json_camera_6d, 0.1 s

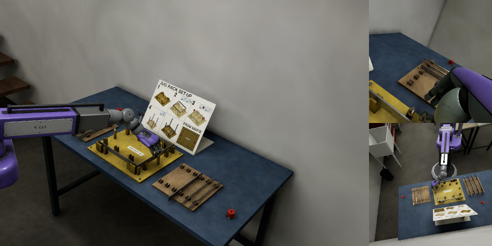R -141 134 1741, 16 74 65, 85 23 -47, 19, tips 15 31 122, 21 66 123, 4 65 123, -12 65 119, -28 68 108. Base. Camera 1105, 9 -86 -50
{"arm": {"position": [-0.141, 0.134, 1.741], "rotation": [0.500, -0.632, 0.592, 0.851, 0.233, -0.470], "gripper": 0.019, "thumb": [0.015, 0.031, 0.122], "index": [0.021, 0.066, 0.123], "middle": [0.004, 0.065, 0.123], "ring": [-0.012, 0.065, 0.119], "little": [-0.028, 0.068, 0.108]}, "base": [0.000, 0.000, 0.000]}

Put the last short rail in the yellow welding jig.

{"arm": {"position": [-0.100, 0.155, 1.715], "rotation": [0.527, -0.642, 0.557, 0.835, 0.270, -0.479], "gripper": 0.020, "thumb": [0.015, 0.030, 0.122], "index": [0.021, 0.065, 0.123], "middle": [0.004, 0.064, 0.123], "ring": [-0.012, 0.065, 0.119], "little": [-0.028, 0.069, 0.108]}, "base": [0.000, 0.000, 0.000]}
